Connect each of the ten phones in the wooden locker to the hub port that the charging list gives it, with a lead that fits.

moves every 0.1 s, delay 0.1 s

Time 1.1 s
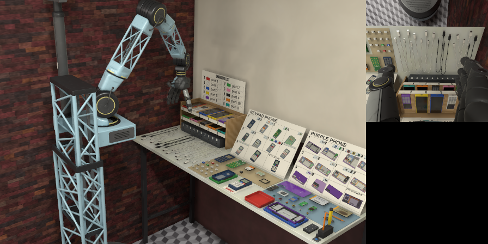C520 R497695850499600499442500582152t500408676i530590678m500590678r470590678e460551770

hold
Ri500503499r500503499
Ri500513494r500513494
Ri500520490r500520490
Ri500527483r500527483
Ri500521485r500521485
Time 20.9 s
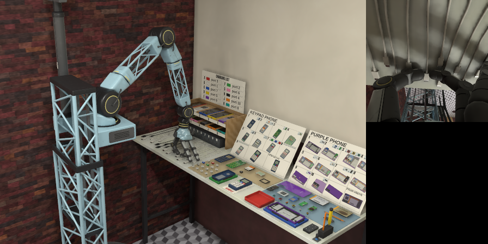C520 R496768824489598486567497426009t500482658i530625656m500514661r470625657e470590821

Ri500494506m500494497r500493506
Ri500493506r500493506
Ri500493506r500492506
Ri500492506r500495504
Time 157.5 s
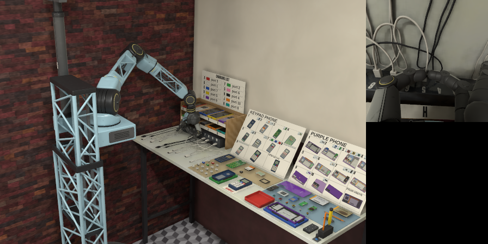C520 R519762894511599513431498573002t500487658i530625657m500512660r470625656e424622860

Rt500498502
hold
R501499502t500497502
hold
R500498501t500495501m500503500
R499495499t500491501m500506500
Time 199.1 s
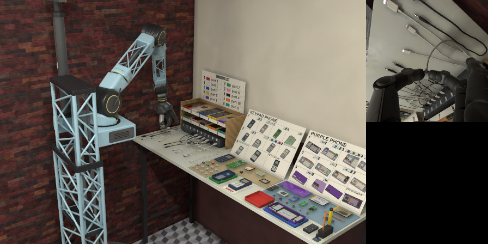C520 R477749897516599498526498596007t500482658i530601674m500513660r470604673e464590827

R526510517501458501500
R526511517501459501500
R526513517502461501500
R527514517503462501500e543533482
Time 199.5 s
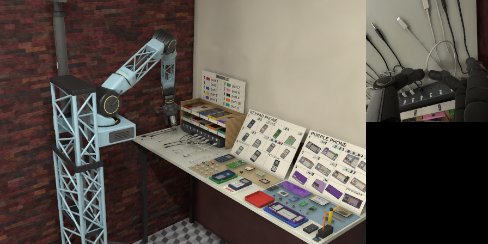C520 R488754904512599506468498595007t500482658i530600674m500513660r470604673e479600821

R527516517503465501500e541537482
R526516517503474500500e533536487
R521515516503483500500e521530494
R514509512e511519498
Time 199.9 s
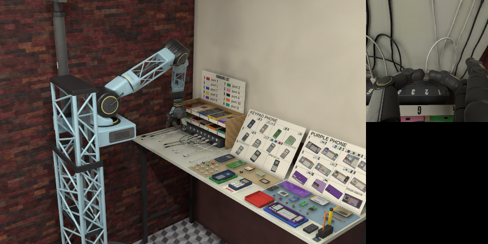C520 R498760911506599514432494573007t500482658i530600674m500513660r470604673e492614816

R508503507501498500500
R505500503
R503499502
hold
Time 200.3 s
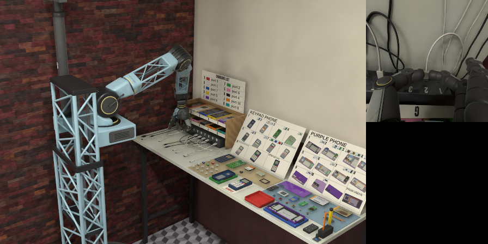C520 R501761914505599515429493570007t500482658i530600674m500513660r470604673e494617816

hold
R500500500
hold
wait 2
R500500501499500500500
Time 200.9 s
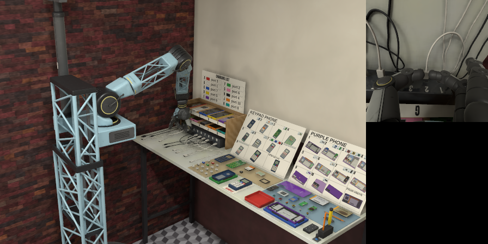C520 R502762914506599515429493570007t500482658i530600674m500513660r470604673e494617816

R500501502498500499500
R501502503
R502501502499499500500
R504500500
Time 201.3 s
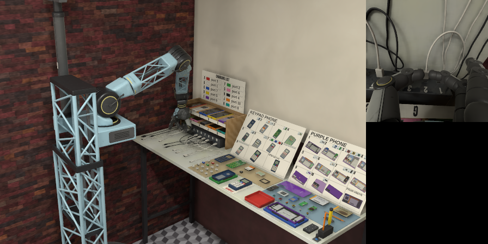C520 R502762915506599513428495570007t500482658i530600674m500513660r470604673e493619818

R504500499500500500500
R502500500
R502500501
hold
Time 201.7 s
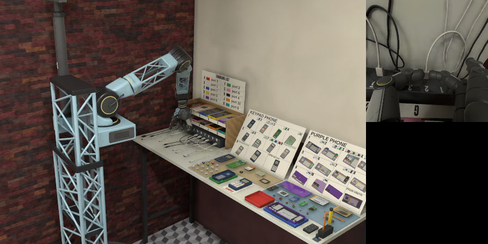C520 R503762915506599513428495570007t500483658i530600674m500513660r470604673e493619817

R502500501
hold
hold
hold
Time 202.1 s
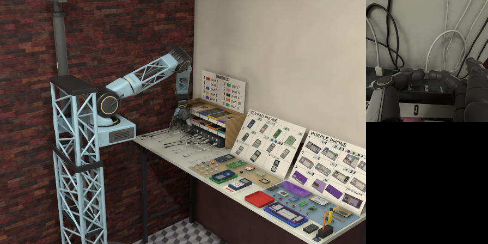C520 R503762915506599513428495570007t500483658i530600674m500513660r470604673e493619818

Rt500514491m500478486
Rt500515490m500477485
R502500501t500516490m500476485
R503500502
R504500502
R504500503
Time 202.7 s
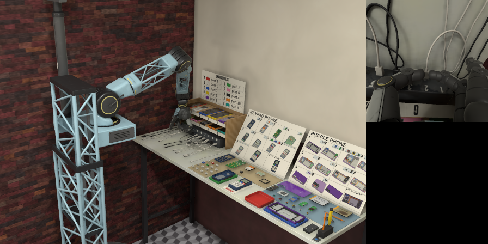C520 R503762915506599513428495570007t500483658i530600674m500513660r470604673e493620818

R505500504
R505500504
R505500504
hold
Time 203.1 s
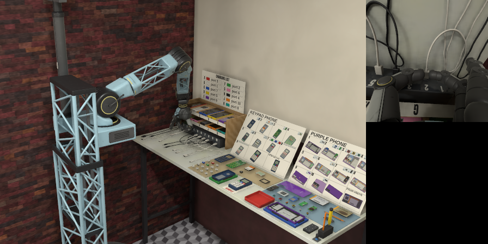C520 R503762916506599513428495570007t500483658i530600674m500513660r470604673e493620818

hold
hold
hold
hold
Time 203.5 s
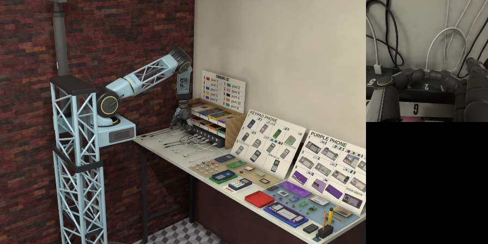C520 R504762916506599513428495570007t500483658i530600674m500514661r470604673e493621818

hold
R500499502t500514491m500477485
R499500502500500500500t500510494m500483490r500502498
R499500502t500503498m500494497r500501499
Rt500499500m500501500r500501500
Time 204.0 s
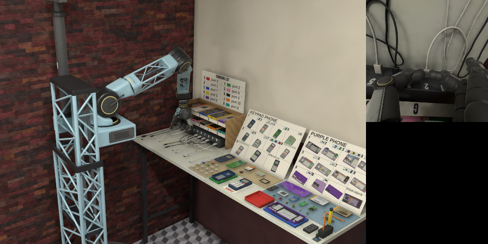C520 R504762917506599513428496570007t500483658i530600674m500513661r470602674e493621818

hold
Rt500499500m500502500
Rt500499500m500502500
Rt500497500i500502499m500503500
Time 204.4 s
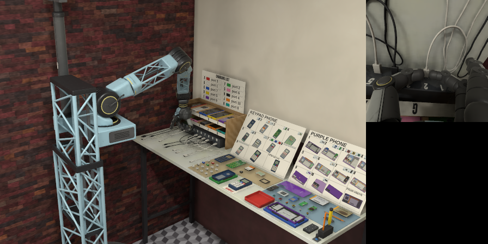C520 R504762917506599513428495570009t500482658i530600674m500514661r470604673e493621819

Rm500503500r500502499
R499500499i500504498r500503498
R493502496501502497500t500500499i500512492m500501500r500511492
R488503492501503495500t500503500i500522484m500497500r500518486
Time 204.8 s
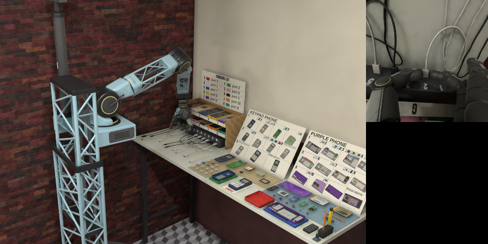C520 R503763916507599513429496570014t500479658i530606671m500517661r470607671e492620819

R489502493t500503500m500498500
R496501496500501498500t500503499i500510492m500496498r500512490
Rt500504498i500499500m500494497r500501499
R500500500t500504498i500495504m500494497r500496503
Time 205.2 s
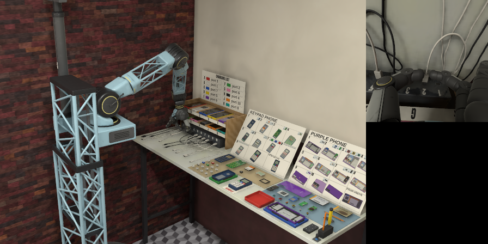C520 R501763915511598513430498572007t500483657i530622660m500513659r470621660e489616821

Rt500500501i500503497m500500501r500504497
Rt500500501i500504496m500500501
Rt500502499i500499500m500496499r500505496
Rt500501500i500502498m500501501r500504496
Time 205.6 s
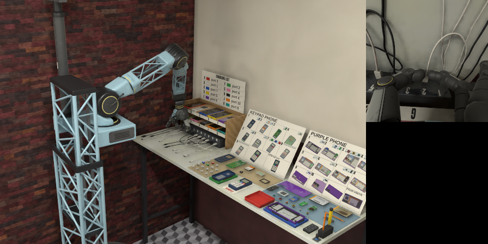C520 R501763915511598513430498572003t500484657i530622659m500510659r470622660e489616821

Rt500501500i500502499m500499500
Rt500501501i500503498m500503502r500503497
Rr500503497
hold
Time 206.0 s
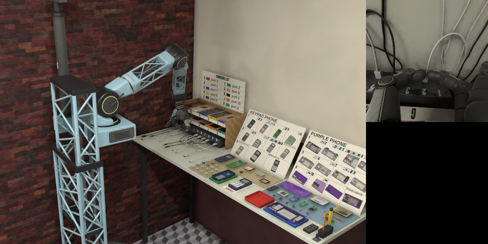C520 R501763915511598513430498572003t500485658i530623658m500511660r470621660e489616821

Ri500502498
R500500501r500503497
R501500503
R502499505
R503498506r500503497
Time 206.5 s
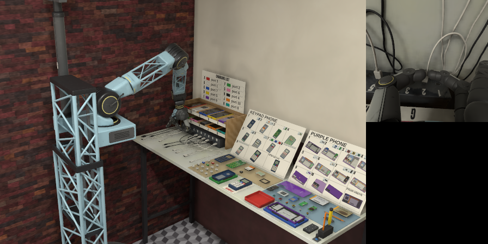C520 R500763915511599513430498572003t500486658i530622659m500512660r470619662e489616822

R505498507
R507498507r500503497
R508499507r500503497
R508498507r500503497
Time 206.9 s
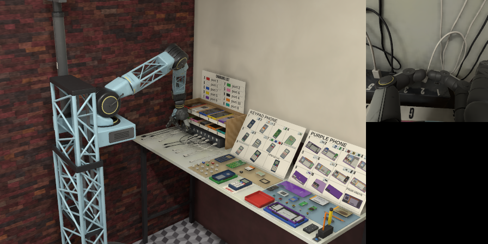C520 R501763916511599513431498572003t500486658i530622659m500512660r470617663e489617822

R508499507
R508498509r500505496
R500500501500500500500
Rt500502500r500506495
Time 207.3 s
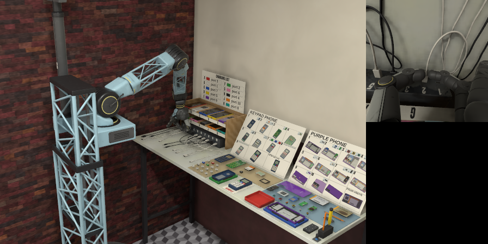C520 R501763916511599513431498572004t500484658i530622659m500512660r470617664e489617822

R500500501500499500500r500505496
Rr500505496
hold
hold
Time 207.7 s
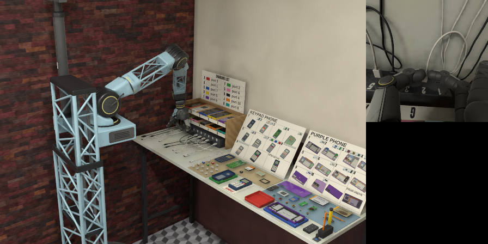C520 R501763916511599513431498572003t500485658i530622659m500512660r470623658e489617822

R500494502t500498500m500503500r500502498
R499489502500501501500t500494500m500506500
R496485499499508504500t500490500m500508500
R490485494498518509500
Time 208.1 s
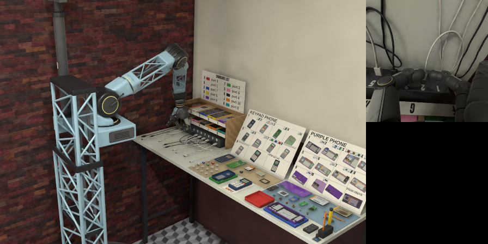C520 R501761916510599513432498573010t500482658i530622659m500516660r470623659e488616821

R475484485496529513500t500496500
R459484476493537514500
R448485470491539511500e486474499
R444489467490537507500
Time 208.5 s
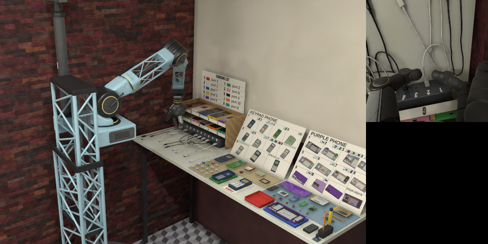C520 R486754908497600504475496597021t500476658i530622659m500521660r470623659e486607819

R443491466490534503500
R441493466491532500500
R440494466491530496500
R441496465491528494500
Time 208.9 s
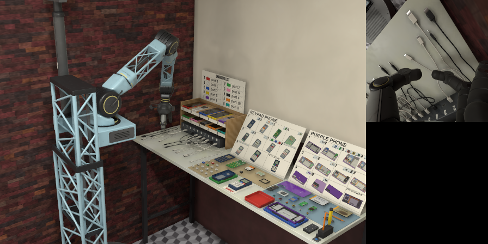C520 R463751895496600494520507598021t500476658i530622659m500521660r470623659e470594824

R444497466492525492500e444473518
R446498466493523491500e443477517
R446499465494519491500e442480516
R445500464495515492500e442482513
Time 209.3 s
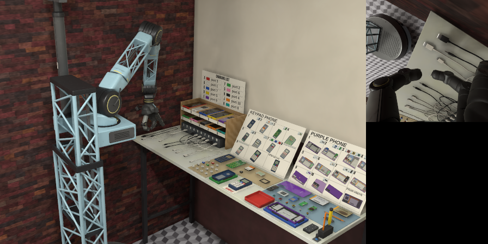C520 R442750881504599484552511585021t500476658i530622659m500521660r470623659e448583831

R448503465497509494500e452486509
R456504467
R466507471
R475511476499499500500
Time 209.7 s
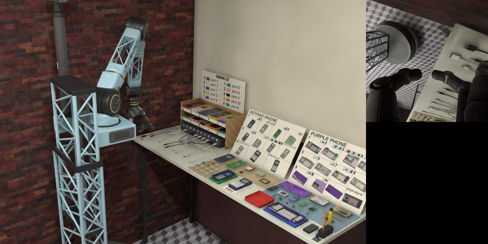C520 R426751869508598482560510579021t500476658i530622659m500521660r470623659e435579834

R486511484
R497509491
R503505496
R504504497
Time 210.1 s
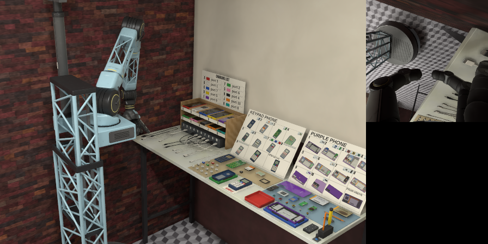C520 R421755863508598481559510580021t500476658i530622659m500521660r470623659e429580836

hold
R501501499
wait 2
R499510500
R498519500501501501500
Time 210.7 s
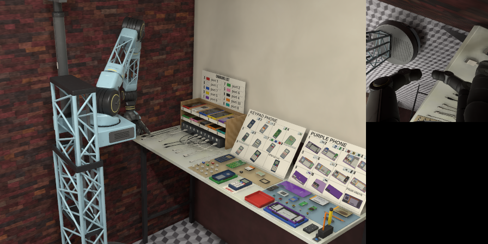C520 R422756863508598481559511580021t500476658i530622659m500521660r470623659e430580836

R498521500i500503497
R500515500
R500509499
R500507499
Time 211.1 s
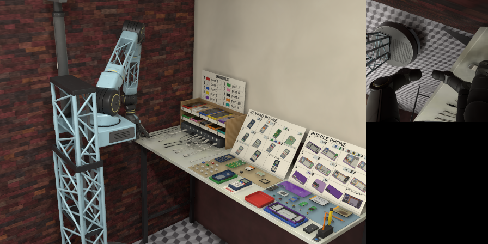C520 R421763863507598482560511579021t500476658i530622659m500521660r470623659e429586841

R502504498
R505501494
R509500491i500502498
R510500489i500504496
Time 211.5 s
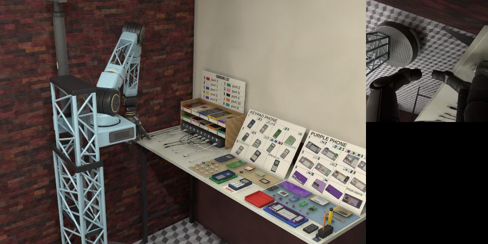C520 R422765862507598482560510579021t500476658i530622659m500521660r470623659e429586841

R511500489i500504496
R510500489i500503498
R510500490i500504496
R508500492i500502498
